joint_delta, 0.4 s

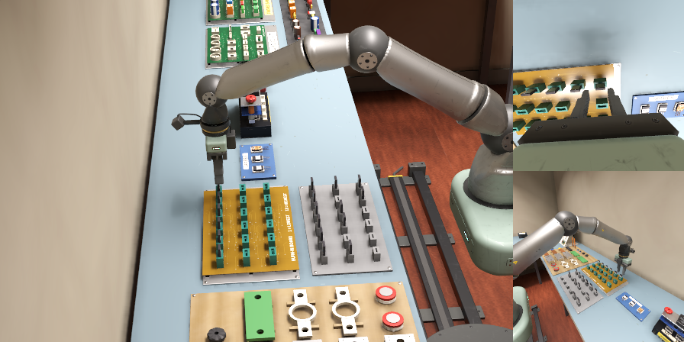R joints 2 51 -9 63 8 66 -12, 698 -81 885, 0 0 -100, 1 -100 0, 34. Torso joints 463. Base. Camera 632 1659 1984, -1 -85 -53, -100 4 -4

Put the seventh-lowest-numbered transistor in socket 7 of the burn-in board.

R444414500659494428540500 B500500500
